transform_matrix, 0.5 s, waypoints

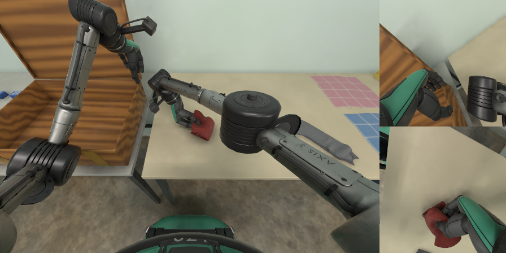R 498 -30 833, -23 -90 -38, 10 36 -93, 5, tips 19 38 124, 20 60 126, 3 56 125, -12 47 120, -28 52 109. L 585 182 1005, 0 1 -100, -100 -6 0, 51, tips 15 -14 124, 21 -79 125, 4 -80 125, -12 -80 121, -27 -82 109. Base. Head 0 45. Camera 135 0 1285, 61 0 -79, 0 -100 0
right matrix: -0.967 0.099 -0.235 0.498 0.255 0.363 -0.896 -0.030 -0.003 -0.927 -0.376 0.833; gripper: 0.005; thumb: 0.019 0.038 0.124; index: 0.020 0.060 0.126; middle: 0.003 0.056 0.125; ring: -0.012 0.047 0.120; little: -0.028 0.052 0.109
left matrix: 0.062 -0.998 -0.004 0.585 -0.998 -0.062 0.006 0.182 -0.006 0.004 -1.000 1.005; gripper: 0.051; thumb: 0.015 -0.014 0.124; index: 0.021 -0.079 0.125; middle: 0.004 -0.080 0.125; ring: -0.012 -0.080 0.121; little: -0.027 -0.082 0.109
base: 0.000 0.000 0.000
head: 0.001 0.786

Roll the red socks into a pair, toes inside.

right matrix: -0.968 0.110 -0.227 0.499 0.253 0.420 -0.872 -0.029 0.000 -0.901 -0.434 0.833; gripper: 0.029; thumb: 0.014 0.024 0.124; index: 0.021 0.069 0.125; middle: 0.004 0.070 0.125; ring: -0.012 0.069 0.122; little: -0.028 0.068 0.109
left matrix: 0.062 -0.998 -0.004 0.585 -0.998 -0.062 0.005 0.182 -0.006 0.004 -1.000 1.005; index: 0.021 -0.080 0.125; middle: 0.004 -0.081 0.125; ring: -0.013 -0.080 0.121
